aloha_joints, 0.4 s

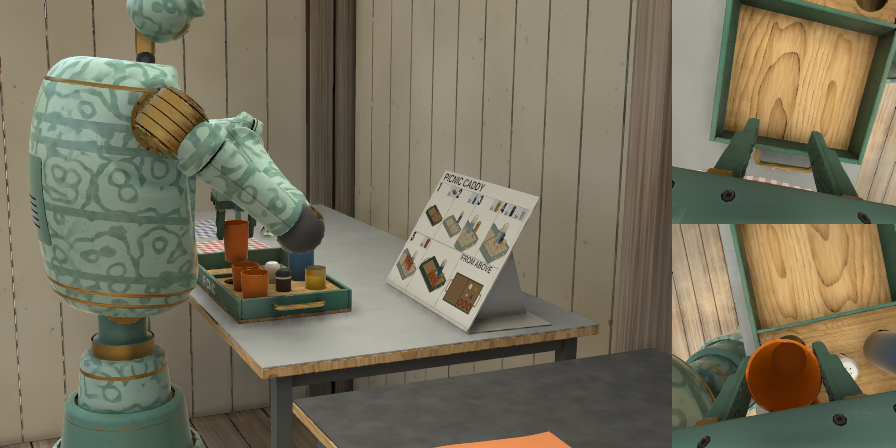R joints 55 5 -73 123 96 -125 54, 265 89 150, 0 34 -94, 100 2 0, 57. L joints 44 71 -45 127 115 -103 -11, 361 292 145, -1 -20 -98, -100 2 1, 50. Torso joints 340. Base. Camera -281 -1869 556, 37 91 -19, 93 -37 0
[0.774, 1.246, -0.789, 2.209, 2.014, -1.805, -0.185, 0.46, 0.952, 0.081, -1.280, 2.151, 1.683, -2.181, 0.948, 0.52, 0.340, 0.000, 0.000, 0.000]

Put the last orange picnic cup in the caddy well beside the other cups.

[0.773, 1.246, -0.788, 2.209, 2.013, -1.803, -0.186, 0.46, 0.852, 0.103, -1.300, 2.112, 1.540, -2.120, 0.829, 0.50, 0.340, 0.000, 0.000, 0.000]
